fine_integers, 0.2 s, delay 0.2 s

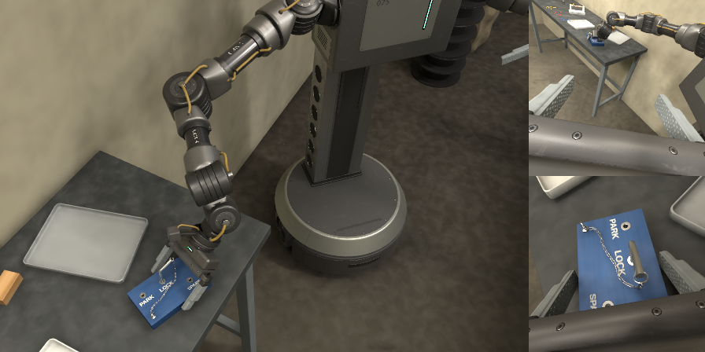R 568 -723 23, 31 -67 -67, -91 -42 0, 110. L 466 110 339, -7 -95 -31, -100 6 4, 110. Camera 1132 -673 1047, -61 18 -77, 29 96 0
56768,-72269,2273,21298,-13668,9400,11000,46626,11013,33933,13985,-14473,9704,11000

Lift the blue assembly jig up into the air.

56833,-72552,1761,21316,-13653,9444,7000,46605,11047,33942,13981,-14471,9706,11000
